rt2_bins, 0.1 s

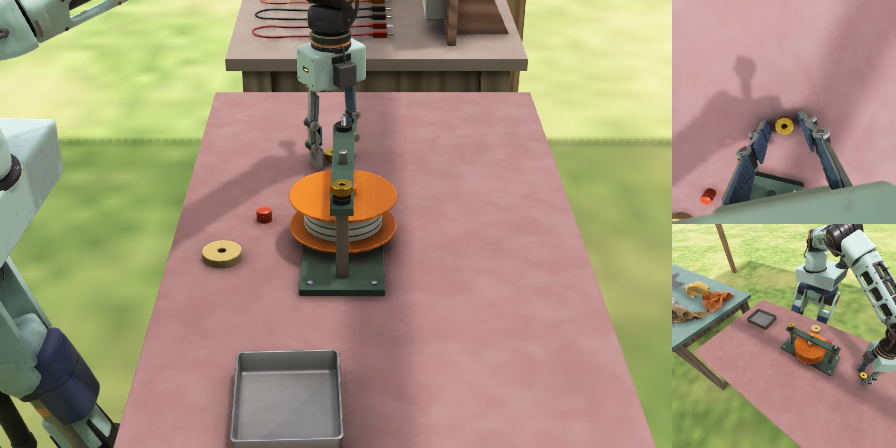R 431 510 22, 1 0 -100, 81 59 0, 50. Base. Camera 570 -1074 805, -7 86 -50, 100 8 -1

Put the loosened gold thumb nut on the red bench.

0 128 128 133 128 128 123 163 128 128 128
